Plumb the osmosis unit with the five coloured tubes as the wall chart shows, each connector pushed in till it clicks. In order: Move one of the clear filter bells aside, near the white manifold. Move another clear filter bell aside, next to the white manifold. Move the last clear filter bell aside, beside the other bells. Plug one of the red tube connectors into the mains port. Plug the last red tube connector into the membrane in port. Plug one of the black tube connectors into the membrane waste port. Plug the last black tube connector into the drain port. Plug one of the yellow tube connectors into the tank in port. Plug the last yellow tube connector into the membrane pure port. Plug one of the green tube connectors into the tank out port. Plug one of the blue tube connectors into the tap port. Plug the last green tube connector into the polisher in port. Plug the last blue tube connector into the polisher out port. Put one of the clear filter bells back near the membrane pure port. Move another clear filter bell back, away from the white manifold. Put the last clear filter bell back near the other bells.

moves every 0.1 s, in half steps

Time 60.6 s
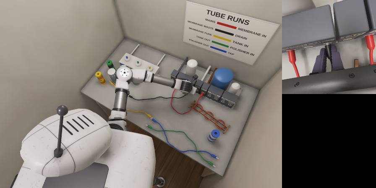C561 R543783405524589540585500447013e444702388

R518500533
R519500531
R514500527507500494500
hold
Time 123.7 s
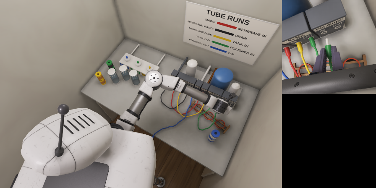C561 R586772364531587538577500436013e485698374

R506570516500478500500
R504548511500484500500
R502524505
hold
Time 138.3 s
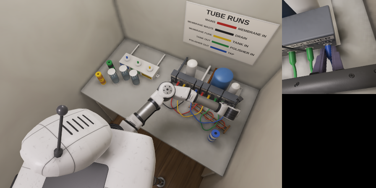C561 R601783367531582549584501446013e499711364

R517500530504500495500
R516500527
hold
R513500524
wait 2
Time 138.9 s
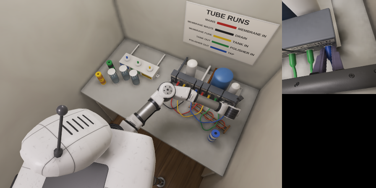C561 R602783368531582549584501446013e500711363

R508500517
R503500508504500497500
R499500502501500498500
R495500496500500500500
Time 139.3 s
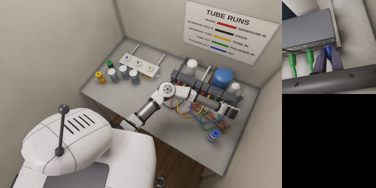C561 R602783368532581549584500445013e499711364

R494500493
hold
hold
R496500498499500502515
R499502502
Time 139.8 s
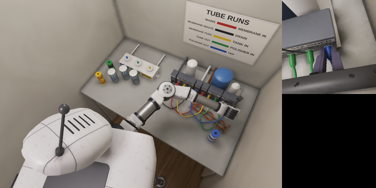C561 R602783368532581549584500445013e499711364

hold
hold
hold
hold
hold
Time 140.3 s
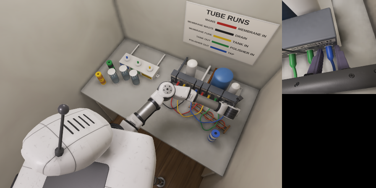C561 R601783368532581549584500445028e499711364

hold
R500484496500502500500e497482501
R497462492500506500500
R487434490500512500500
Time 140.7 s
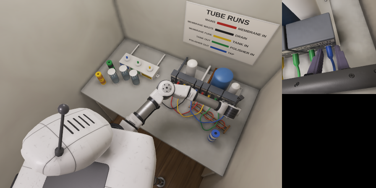C561 R601778367533581548582500443028e499708365

R476418489497520501500
R456408499497526501500
R434412509497528501540
R412434523496530503540
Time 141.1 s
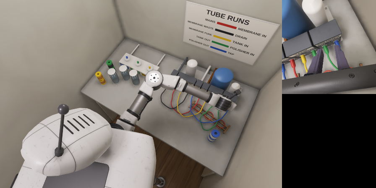C561 R590760367541582540570500428028e485696373

R399460536496530505540
R392484546496526505540
R388496549496524505538
R388500549496524505500e366488525
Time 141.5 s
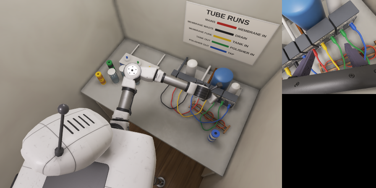C561 R567756378545584530554500416079e458690384

R390500550496524505500
R390502550496524505500
R388502549497524505500
R388502549497524505500
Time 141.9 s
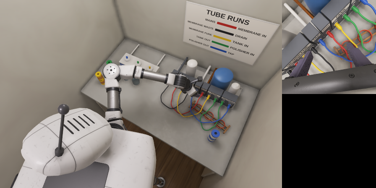C561 R544756388547586520539500408081e431690386

R390502550497524505500
R390502550497524505500
R388500549497524505500
R388500549498524504500
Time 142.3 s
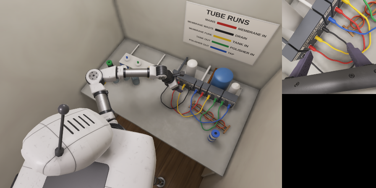C561 R520756400546588510522500402081e407693381

R390502550500524504500
R390502550499524506500
R390502550499524506500
R388502549499524506500
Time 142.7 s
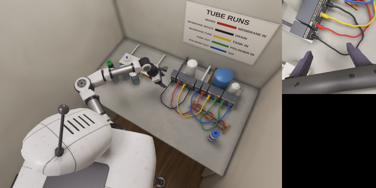C561 R497757411544590502505500400081e389699374

R388502551499524506500
R388500551500524504500
R388502549500524504500
R388502549501524507500
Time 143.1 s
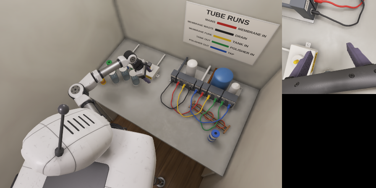C561 R473757422541591494487500401081e380704367

R390500550501524507500
R397500549502522505500
R410502541500520504500
R430502531500516504500
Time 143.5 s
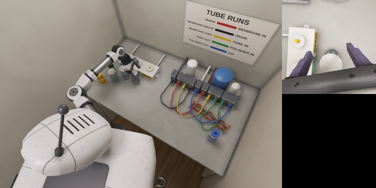C561 R452757432537592489472500404081e377705365

R453500520501510503500
R478500509
hold
hold
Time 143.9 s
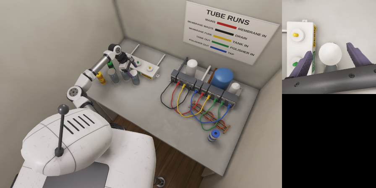C561 R448757434536593488469500405081e376706365

hold
R500518500
R499538502500502500500
R500552500
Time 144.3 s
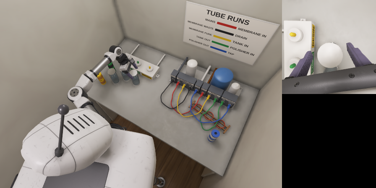C561 R448762434536593488468500405081e377708365

R500554500
R500552500
R500542500
R501526498
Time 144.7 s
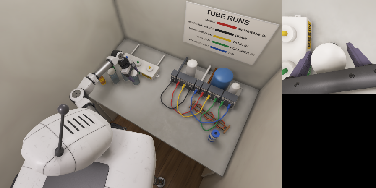C561 R448772434536593488468500405081e377713365

hold
hold
R499498502502500501473
hold
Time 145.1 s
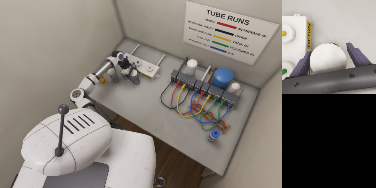C561 R448773434535593489468500405081e377714365

R500500500
hold
hold
hold
